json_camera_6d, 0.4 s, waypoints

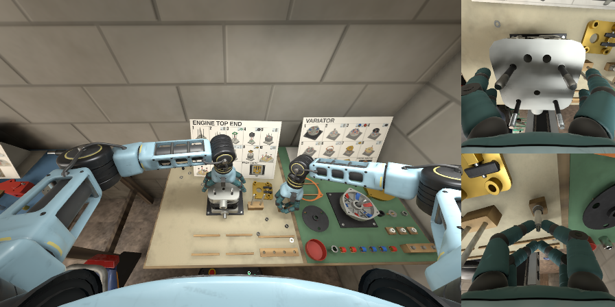R 229 228 653, -9 84 53, 97 20 -15, 6, tips 19 -11 130, 19 12 131, -19 5 128, -19 -6 128. L -25 128 605, -1 62 78, 100 1 1, 112, tips 19 77 124, 19 -77 124, -19 -77 124, -19 77 125. Base. Head 0 52. Camera 1526, 0 -62 -79
{"right": {"position": [0.229, 0.228, 0.653], "rotation": [0.234, -0.502, 0.833, 0.968, 0.197, -0.153], "gripper": 0.006, "thumb": [0.019, -0.011, 0.130], "index": [0.019, 0.012, 0.131], "middle": [-0.019, 0.005, 0.128], "ring": [-0.019, -0.006, 0.128]}, "left": {"position": [-0.025, 0.128, 0.605], "rotation": [0.002, -0.782, 0.623, 1.000, 0.008, 0.006], "gripper": 0.112, "thumb": [0.019, 0.077, 0.124], "index": [0.019, -0.077, 0.124], "middle": [-0.019, -0.077, 0.124], "ring": [-0.019, 0.077, 0.125]}, "base": [0.000, 0.000, 0.000], "head": [-0.001, 0.901]}

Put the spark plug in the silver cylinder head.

{"right": {"position": [0.218, 0.184, 0.599], "rotation": [0.209, -0.504, 0.838, 0.975, 0.177, -0.136], "gripper": 0.000, "thumb": [0.019, 0.001, 0.125], "index": [0.019, -0.008, 0.120], "middle": [-0.019, -0.008, 0.122], "ring": [-0.019, 0.008, 0.121]}, "left": {"position": [-0.036, 0.099, 0.568], "rotation": [0.002, -0.782, 0.623, 1.000, 0.008, 0.006], "gripper": 0.112, "thumb": [0.019, 0.078, 0.124], "index": [0.019, -0.077, 0.124], "middle": [-0.019, -0.077, 0.124], "ring": [-0.019, 0.077, 0.124]}, "base": [0.000, 0.000, 0.000], "head": [-0.001, 0.901]}
